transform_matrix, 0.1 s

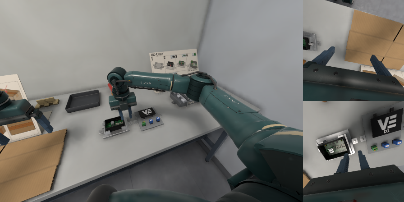R 501 -55 83, -1 -1 -100, -6 -100 1, 29. L 464 274 158, 0 0 -100, 0 100 0, 110. Base. Camera 110 -32 466, 73 -29 -61, -37 -93 0
right matrix: 0.998 -0.062 -0.015 0.501 -0.062 -0.998 -0.006 -0.055 -0.014 0.007 -1.000 0.083; gripper: 0.029
left matrix: -1.000 0.000 0.000 0.464 0.000 1.000 0.000 0.274 0.000 0.000 -1.000 0.158; gripper: 0.110
base: 0.000 0.000 0.000

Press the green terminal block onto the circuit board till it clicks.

right matrix: 0.967 0.255 -0.011 0.495 0.255 -0.967 -0.010 -0.072 -0.013 0.007 -1.000 0.083
